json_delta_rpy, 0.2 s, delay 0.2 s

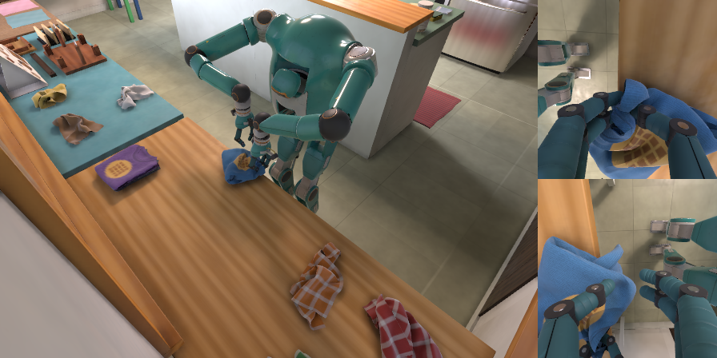R 310 -63 837, 0 7 -100, -100 -2 0, 30, tips 0 -24 145, 12 23 147, -12 23 146. L 372 76 817, 7 -6 -100, 100 1 7, 1, tips 0 8 142, 12 -11 145, -12 -10 145. Base. Camera 973 759 1761, -46 -48 -74, -72 70 0

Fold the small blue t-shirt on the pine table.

{"left": {"position": {"x": -1.9, "y": -0.1, "z": 0.1}, "grip": 0.09, "thumb": {"thumb_x": 0.0, "thumb_y": 15.3, "thumb_z": 6.4}, "index": {"index_x": 0.0, "index_y": -11.4, "index_z": 4.5}, "middle": {"middle_x": 0.0, "middle_y": -11.5, "middle_z": 4.5}}}
